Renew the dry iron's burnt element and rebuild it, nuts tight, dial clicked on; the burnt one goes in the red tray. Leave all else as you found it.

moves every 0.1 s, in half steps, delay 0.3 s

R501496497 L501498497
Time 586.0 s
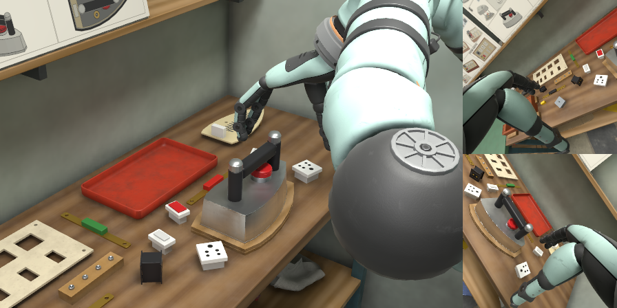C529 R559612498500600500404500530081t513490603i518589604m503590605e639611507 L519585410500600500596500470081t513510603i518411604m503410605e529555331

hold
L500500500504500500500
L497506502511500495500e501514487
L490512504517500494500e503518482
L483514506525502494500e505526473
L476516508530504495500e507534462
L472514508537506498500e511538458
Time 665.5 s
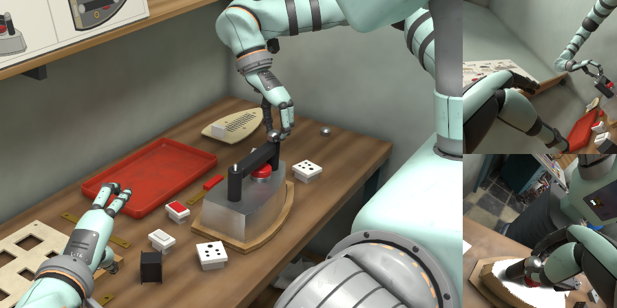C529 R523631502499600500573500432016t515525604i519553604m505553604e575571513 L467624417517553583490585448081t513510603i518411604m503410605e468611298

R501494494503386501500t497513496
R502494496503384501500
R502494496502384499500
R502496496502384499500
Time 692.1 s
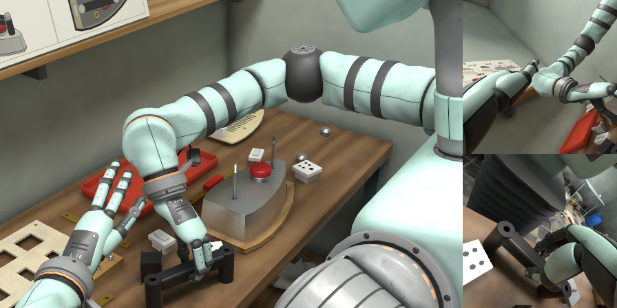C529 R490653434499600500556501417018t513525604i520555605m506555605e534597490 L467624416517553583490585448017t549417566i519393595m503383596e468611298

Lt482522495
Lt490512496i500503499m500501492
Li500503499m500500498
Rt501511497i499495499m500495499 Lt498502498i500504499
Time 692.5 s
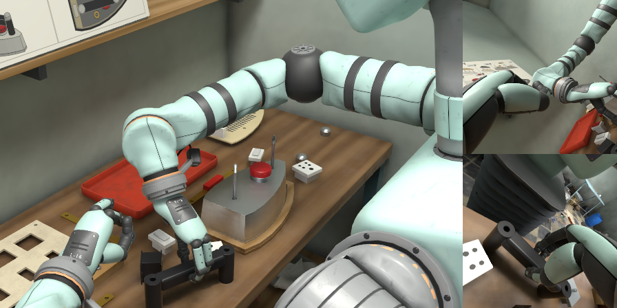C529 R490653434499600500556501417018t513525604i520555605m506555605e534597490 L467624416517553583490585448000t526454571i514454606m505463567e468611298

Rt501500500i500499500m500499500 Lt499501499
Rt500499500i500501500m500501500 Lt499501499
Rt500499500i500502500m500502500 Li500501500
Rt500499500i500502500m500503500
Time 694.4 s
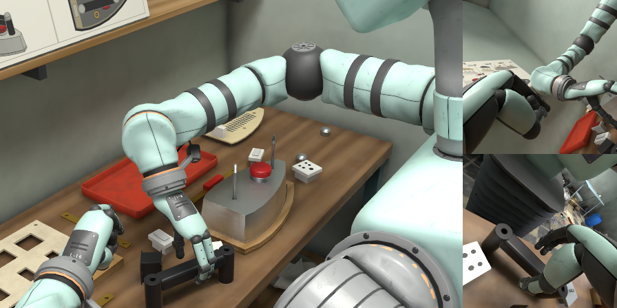C529 R490648434499600500556501417049t513508604i520570605m506570605e535593491 L467625417517553583490585448000t518463567i514460604m505463562e467611298

R543434587499458498500 L583506580473488505500
R551464603501452497500 L589508586470488505500
R553486611502448499500 L592508586469488503500
R554494612502444499500 L594508585469490503500
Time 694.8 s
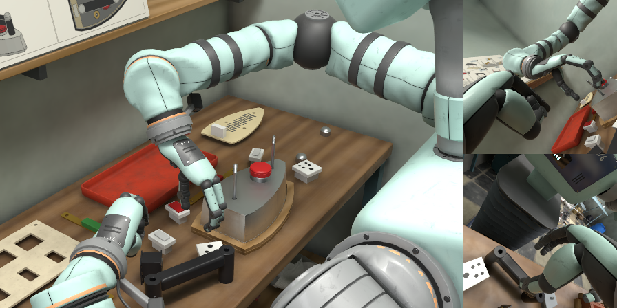C529 R494628444499600500569501428049t513508604i520570605m506570605e540579496 L479626428512563577491577437000t518463567i514460604m505463562e460615311

R555498614503444498500 L594508585467490504500
R555502614503444498500 L589510586469490503500
R554514608502448499500 L580514586473490503500e525498667
R548534595502452499500 L567520588477490501500e537494645
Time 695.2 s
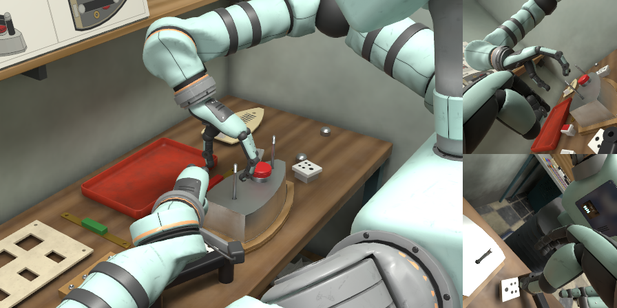C529 R505626468499600499592501460049t513508604i520570605m506570605e551568501 L497630446504579561495561421000t518463567i514460604m505463562e454621346

R536548572503464498500 L547526586484494501500e542498611
R520552539503480498500 L525532581491496501500
R509540514 L510532572
R503516501502498499500 L502528556
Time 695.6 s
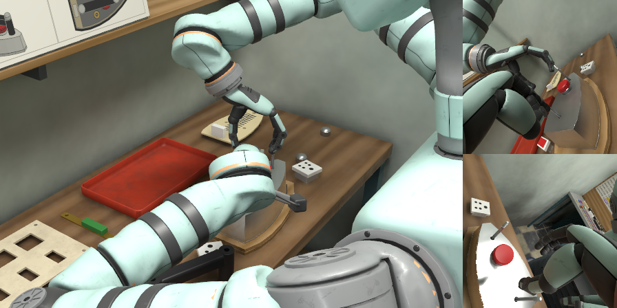C529 R516631490499600499600501496049t513508604i520570605m506570605e559565505 L513635465500589545501545411000t518463567i514460604m505463562e461621377

L501518535
L500506514
hold
hold
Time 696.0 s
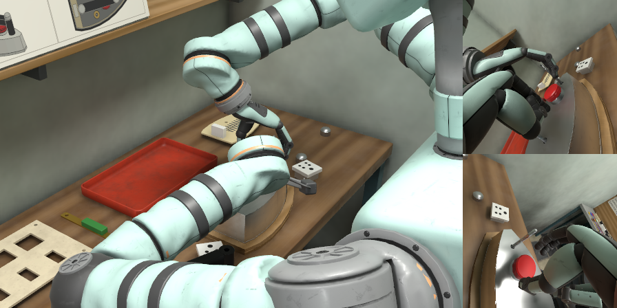C529 R517638493500600500600500501049t513508604i520570605m506570605e559567505 L515642480499591542502542409000t518463567i514460604m505463562e467623385

R501498497
hold
L501496497
R500496496 L501494494
hold
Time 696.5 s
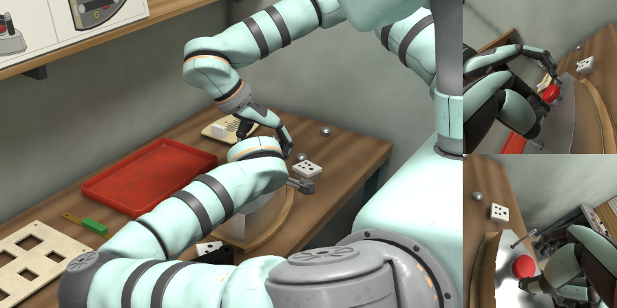C529 R518638493500600500600500501049t513508604i520570605m506570605e559567505 L515642481499590543502543410000t518463567i514460604m505463562e467623385

L501496497
R501498497
hold
R502504499 L503502501
R502518499 L502514506
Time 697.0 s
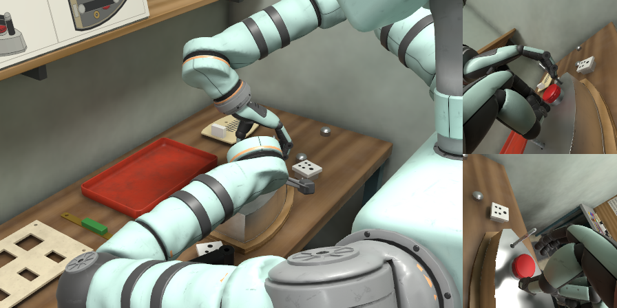C529 R517638493500600500600500501049t513508604i520570605m506570605e559567505 L515642481499590543502543410000t518463567i514460604m505463562e467623385

R502526499 L500522507
R502524499 L499522506
R501516497 L501520502
L502518499
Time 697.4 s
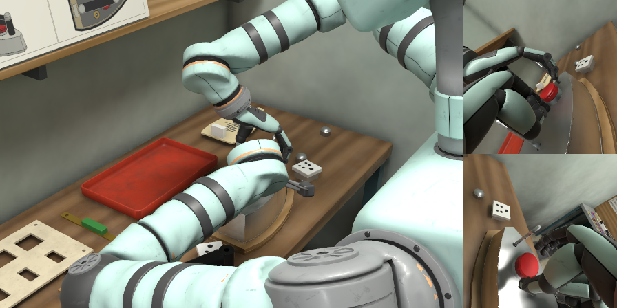C529 R517643493500600500600500501049t513508604i520570605m506570605e558570506 L515646482499590543502543410000t518463567i514460604m505463562e468625385

L501516497
hold
hold
hold
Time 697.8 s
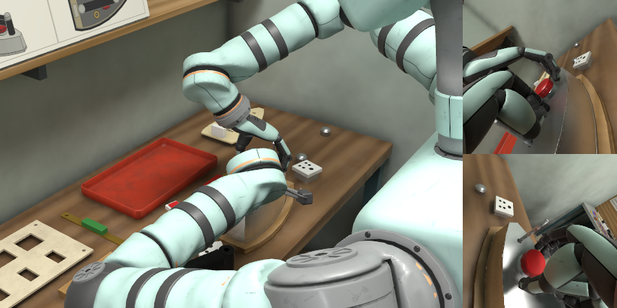C529 R517644493500600500600500501049t513508604i520570605m506570605e558571506 L515648482499590544502544410000t518463567i514458605m505463562e469627385

Li501503499
hold
R500496504 Li501504499
hold
R502498503
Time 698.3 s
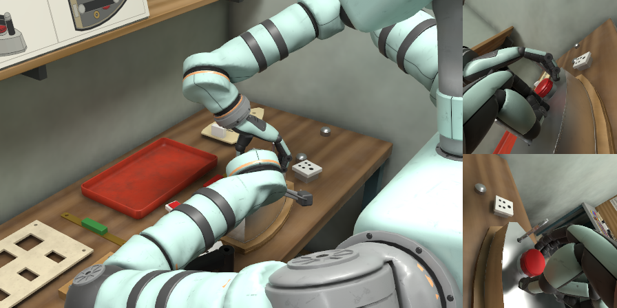C529 R517644493500600500600500501049t513508604i520570605m506570605e557572506 L515648482499590544502544410000t518463567i514458605m505463562e469627385

hold
Li500504499
Rt500504500i500497500m500497500
Rt500506500i500494500m500495500
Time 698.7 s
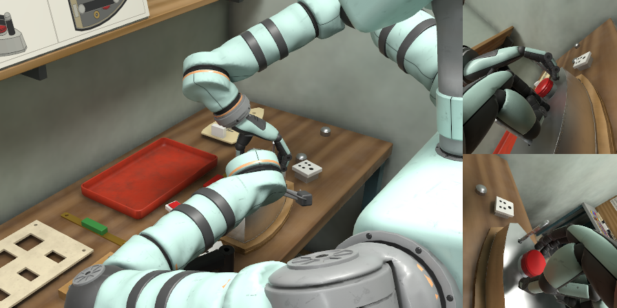C529 R517644493500600500600500501049t513508604i520570605m506570605e558571506 L515648482499590544502544410000t518463567i515459605m505463562e469627385

Li501505498
Rt500505500i500495500m500495500
Rt500504500i500495500m500495500
Rt500504500m500495500
Ri500496500m500495500 Li501504499
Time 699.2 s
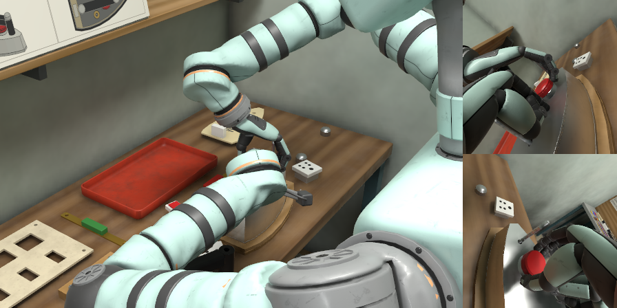C529 R517644494500600500600500501039t513514604i520565605m506565605e558571506 L515648482499590544502544410000t518463567i514458605m505463562e469627385

Rt500507499i499497500m500497499
Rt502525493i498489497m499489496 Li501505498
Rt504539483i498482494m499482492 Li501506498
Rt505542480i498479493m499479491
R500492500t505542480i498478493m499477491 Li501507498
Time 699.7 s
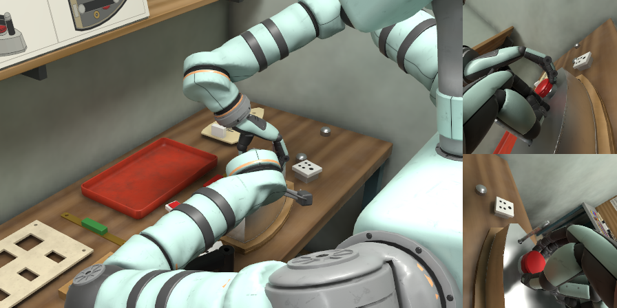C529 R517644493500600500600500501033t513516604i520561605m506562605e558571506 L515648482499590544502544410000t518463567i515459605m505463562e469627385

R500484500i497478493m499477490
R502482499
R502482499t505542479
R500484500
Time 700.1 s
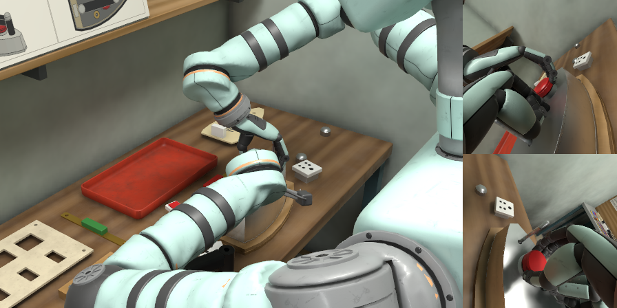C529 R517643494500600500600500501029t513519604i521559605m504561605e558571506 L515648482499590544502544410000t518463567i515459605m505463562e469627385

R500484500
R501488502 Li501507497
hold
R500498500
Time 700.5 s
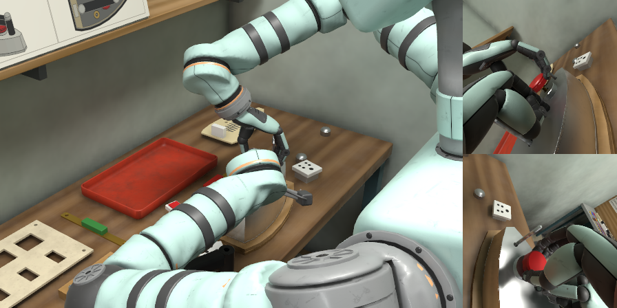C529 R517640493500600500600500501029t513519604i520559605m503561605e558568506 L515648482499590544502544410000t518463567i514459605m505463562e469627385

Li501508497
Li501507498
hold
Li501508497
